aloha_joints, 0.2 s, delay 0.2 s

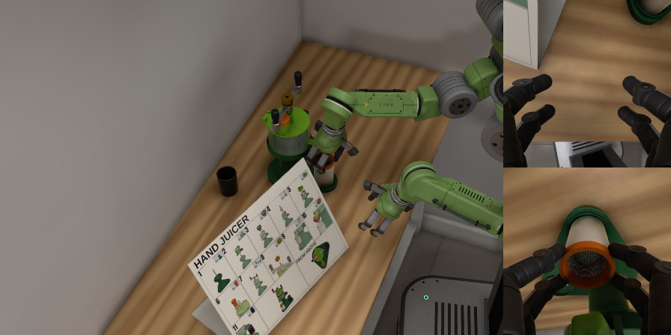R joints -19 -19 67 55 131 118 101, 499 -93 101, 17 -12 -98, 53 85 -1, 41, tips 19 -29 146, 18 29 146, -18 30 146, -18 -30 147. L joints -20 -55 44 110 161 84 -105, 349 75 87, 42 -25 -87, -22 -96 17, 72, tips 19 44 146, 18 -44 147, -18 -44 147, -18 43 147. Torso joints 835. Base. Camera 337 1259 1572, 18 -65 -74, -98 -19 -8
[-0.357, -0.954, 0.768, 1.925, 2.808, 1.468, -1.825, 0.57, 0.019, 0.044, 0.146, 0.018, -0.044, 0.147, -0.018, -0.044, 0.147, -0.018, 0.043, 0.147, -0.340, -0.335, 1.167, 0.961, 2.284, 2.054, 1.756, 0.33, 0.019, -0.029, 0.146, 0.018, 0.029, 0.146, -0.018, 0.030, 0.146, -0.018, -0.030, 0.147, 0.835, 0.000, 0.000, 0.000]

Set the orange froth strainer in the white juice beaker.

[-0.357, -0.954, 0.768, 1.925, 2.807, 1.469, -1.825, 0.57, 0.019, 0.043, 0.146, 0.018, -0.044, 0.147, -0.018, -0.043, 0.147, -0.018, 0.043, 0.147, -0.341, -0.333, 1.157, 0.962, 2.291, 2.042, 1.763, 0.34, 0.019, -0.030, 0.146, 0.018, 0.030, 0.146, -0.018, 0.032, 0.147, -0.018, -0.031, 0.147, 0.835, 0.000, 0.000, 0.000]
